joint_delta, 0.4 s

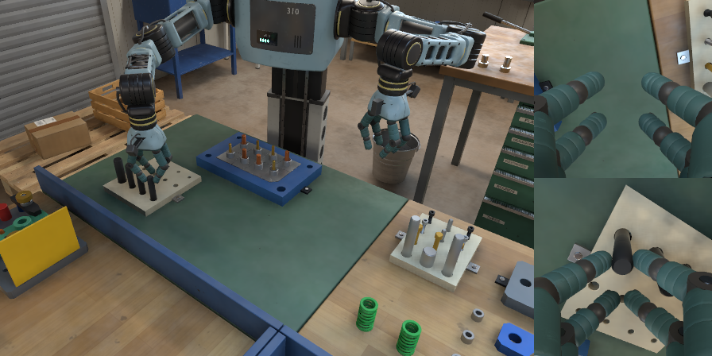R joints 76 18 -71 51 71 -93 108, 612 -160 963, 0 0 -100, 22 -98 0, 14, tips 18 -15 131, 19 15 132, -19 8 132, -19 -10 131. L joints 81 71 -70 102 -91 102 87, 459 359 1067, 0 0 -100, 55 83 0, 27, tips 18 21 131, 19 -22 131, -19 -21 131, -19 21 131. Torso joints 746. Base. Camera 1346 405 1570, -77 -28 -57, -35 94 1

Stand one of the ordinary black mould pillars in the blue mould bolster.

R500500500500500500500486t501508497i500488495m500488495r500511495 L500500500501500500500501t500500500i500500500m500500500r500500500 B500500500
